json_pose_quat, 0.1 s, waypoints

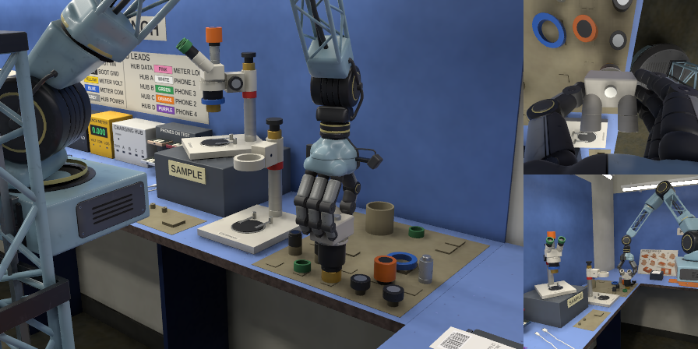R 540 -269 136, -2 -1 -100, -100 7 2, 78, tips 0 -52 176, 30 48 178, 0 49 178, -30 50 178. Base. Camera -526 -855 599, 78 56 -29, 58 -82 -2
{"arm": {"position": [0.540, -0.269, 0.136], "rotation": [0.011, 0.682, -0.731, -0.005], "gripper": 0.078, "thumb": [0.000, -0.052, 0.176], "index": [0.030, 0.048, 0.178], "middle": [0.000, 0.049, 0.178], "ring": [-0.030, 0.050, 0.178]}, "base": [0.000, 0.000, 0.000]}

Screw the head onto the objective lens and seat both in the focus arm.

{"arm": {"position": [0.540, -0.269, 0.135], "rotation": [0.010, 0.647, -0.763, -0.003], "gripper": 0.064, "thumb": [0.000, -0.023, 0.171], "index": [0.030, 0.033, 0.176], "middle": [0.000, 0.032, 0.176], "ring": [-0.030, 0.031, 0.176]}, "base": [0.000, 0.000, 0.001]}
